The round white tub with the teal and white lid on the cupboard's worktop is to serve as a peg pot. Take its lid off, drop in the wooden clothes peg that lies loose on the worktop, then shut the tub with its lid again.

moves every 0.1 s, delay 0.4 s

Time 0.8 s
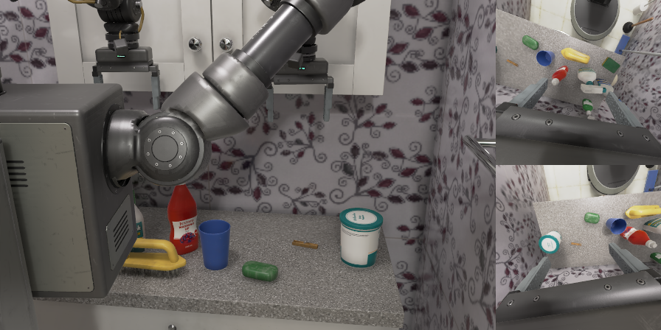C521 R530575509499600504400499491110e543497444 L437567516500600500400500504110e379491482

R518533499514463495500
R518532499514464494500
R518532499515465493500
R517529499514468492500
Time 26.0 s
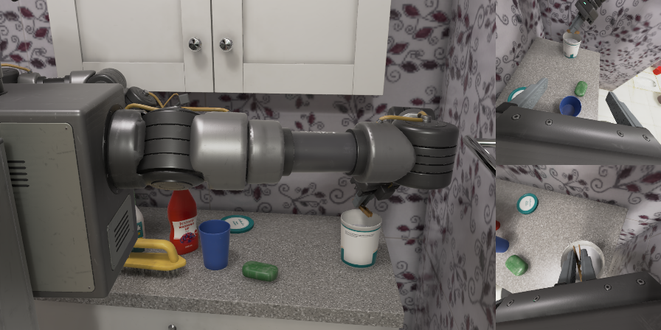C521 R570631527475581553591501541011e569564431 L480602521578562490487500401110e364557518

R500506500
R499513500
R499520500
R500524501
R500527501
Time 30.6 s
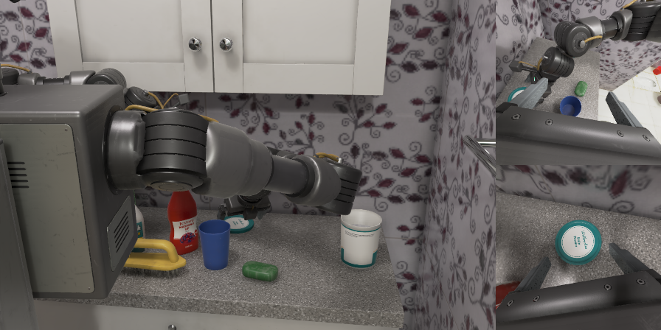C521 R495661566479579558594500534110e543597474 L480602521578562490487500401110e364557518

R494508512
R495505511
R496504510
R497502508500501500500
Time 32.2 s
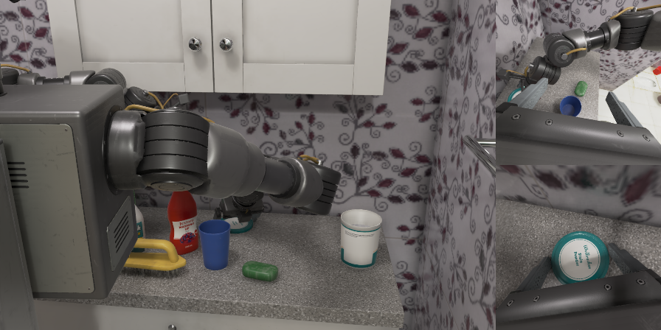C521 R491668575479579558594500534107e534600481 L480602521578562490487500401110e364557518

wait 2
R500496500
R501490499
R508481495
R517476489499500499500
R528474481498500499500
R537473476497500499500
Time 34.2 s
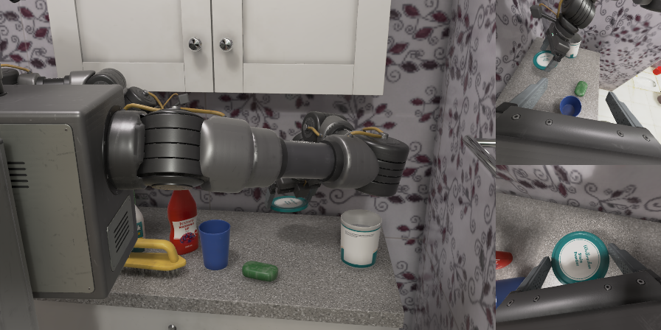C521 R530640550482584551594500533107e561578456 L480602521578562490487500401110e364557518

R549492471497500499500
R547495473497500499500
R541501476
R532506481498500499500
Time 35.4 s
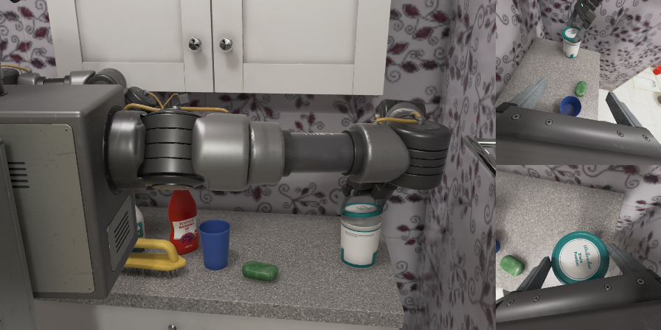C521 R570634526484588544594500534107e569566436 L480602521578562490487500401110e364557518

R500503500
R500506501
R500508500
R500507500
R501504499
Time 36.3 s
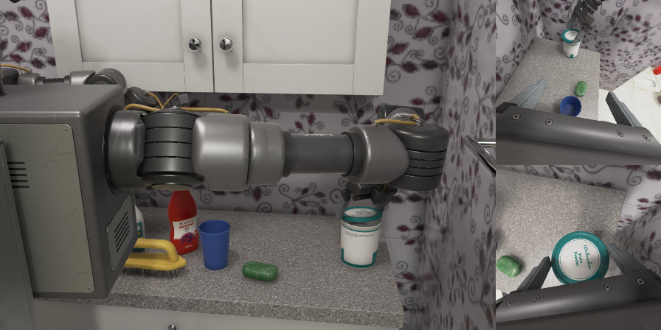C521 R570637527484588544594500534107e568567436 L480602521578562490487500401110e364557518

R501503496506500502500
R501504497509500503500
R501504497510500504500
R501505498508500503500
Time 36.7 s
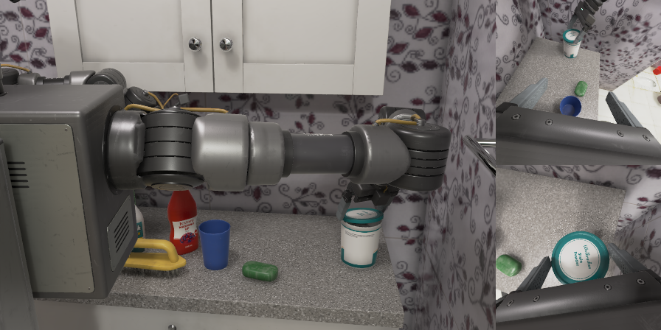C521 R571637525484588545594500533107e569567435 L480602521578562490487500401110e364557518

R500505499506500502500
hold
hold
hold
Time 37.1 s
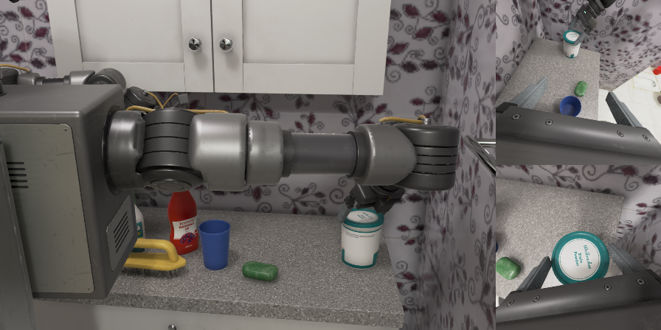C521 R571639525480580556594500534107e570565427 L480602521578562490487500401110e364557518

R500505499
R500507499
R500509499
R500510498
hold
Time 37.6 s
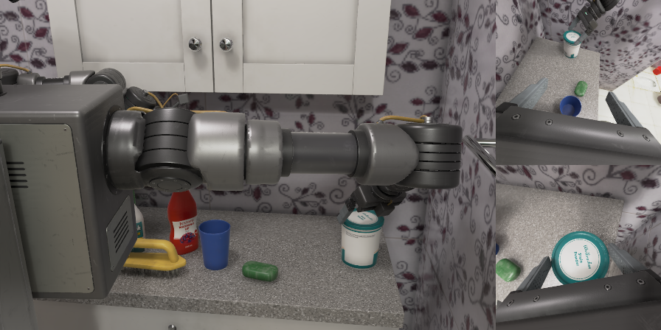C521 R571639525480579558594500533107e570564426 L480602521578562490487500401110e364557518

hold
R500512499
R500514499497500500500
R500516499496500500500
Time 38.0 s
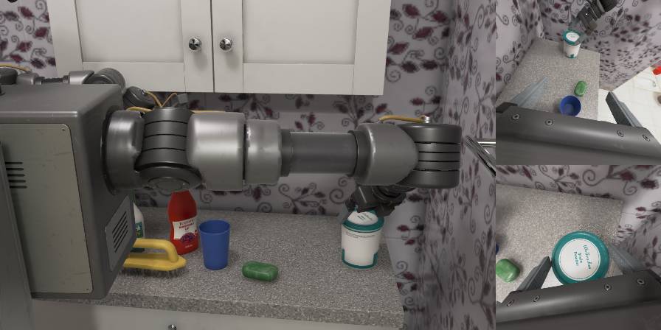C521 R571639525480578559594499533107e570564426 L480602521578561490487500401110e364557518

R500518499496500499500
hold
hold
hold
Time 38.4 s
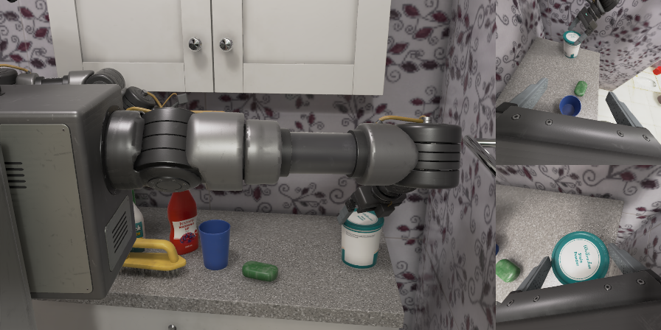C521 R571639525479578559594500533107e570564426 L480602521578561490487500401110e364557518

R500513499497500499500
R500509499498500500500
R500504499499500500500
R499501500500500500500
R499499500
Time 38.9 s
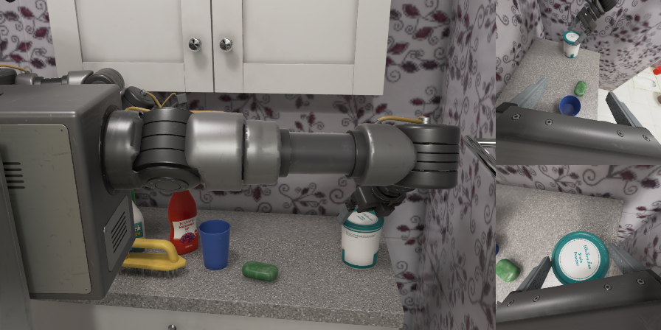C521 R571639525479578559594500533107e570565427 L480602521578561490487500401110e364557518

hold
R499498500
hold
hold
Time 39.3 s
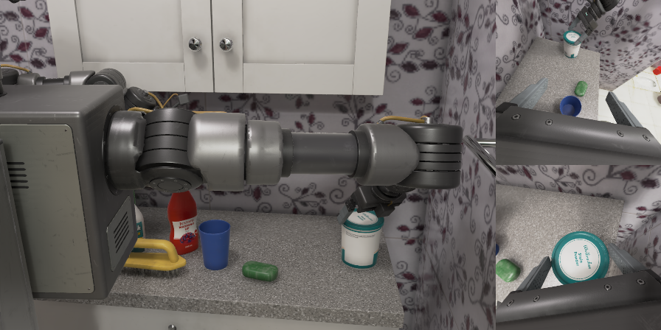C521 R571639525479578559594500533107e570564426 L480602521578562490487500401110e364557518

R500498500500500500510
R500499500
R500500500
hold
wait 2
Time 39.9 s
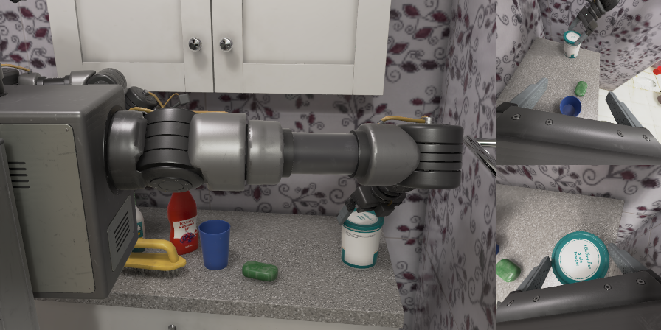C521 R571639525479578559594500533110e570564426 L480602521578562490487500401110e364557518

R500500499
R500495498
R500490497
R501483495
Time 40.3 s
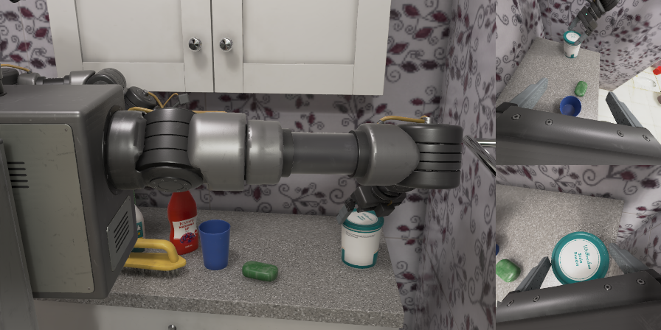C521 R571639525479578559594500533110e570564426 L480602521578562490487500401110e364557518

R500479494
R496475493
R491475492
R483474491
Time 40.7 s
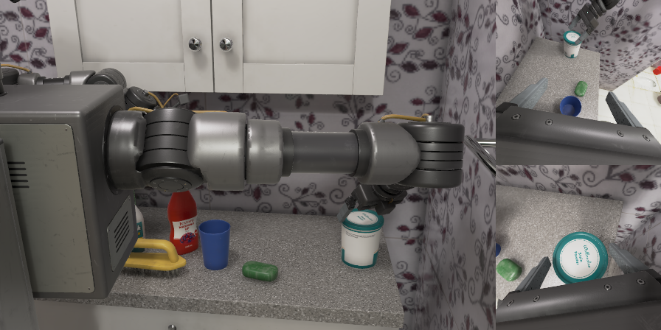C521 R571637524479578559594500533110e570563425 L480602521578562490487500401110e364557518

R477473490
R473473490
R473475490
R479481492
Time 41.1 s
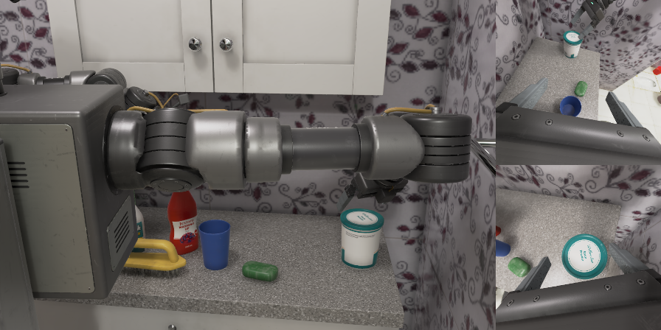C521 R569628521479578559594500533110e570559421 L480602521578562490487500401110e364557518

R486488495
R493494498
hold
hold
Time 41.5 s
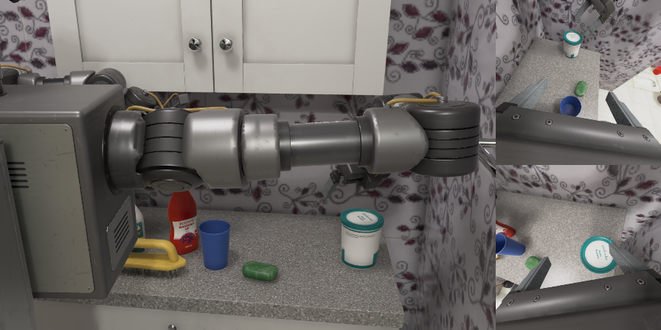C521 R559617517480578559594500533110e570553414 L480602521578562490487500401110e364557518

hold
hold
hold
hold
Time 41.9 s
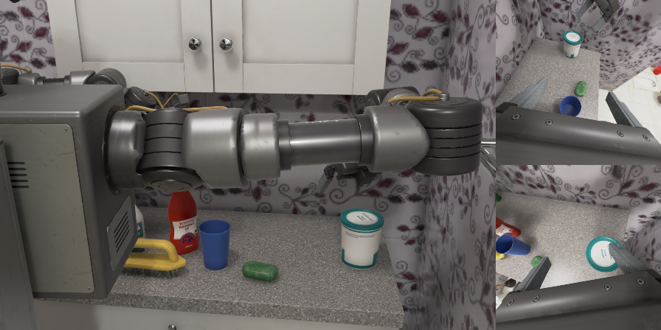C521 R557615516480578559594500533110e570552414 L480602521578562490487500401110e364557518

hold
hold
hold
hold
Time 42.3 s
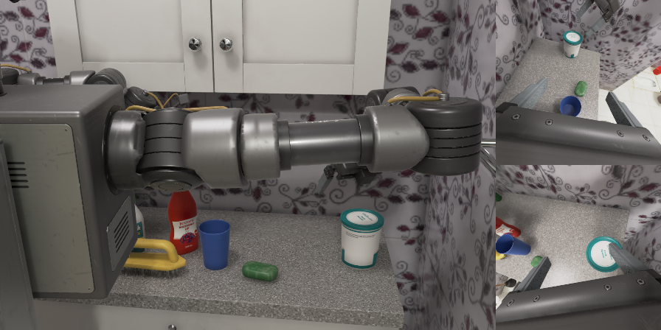C521 R557615516479578559594500533110e570552414 L480602521578562490487500401110e364557518

hold
hold
hold
hold
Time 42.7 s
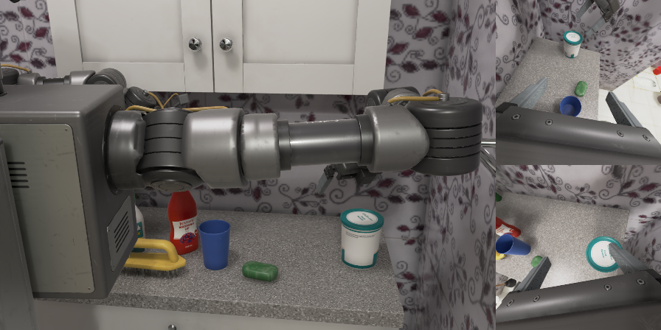C521 R557615517479578559594500533110e570552414 L480602521578562490487500401110e364557518

done
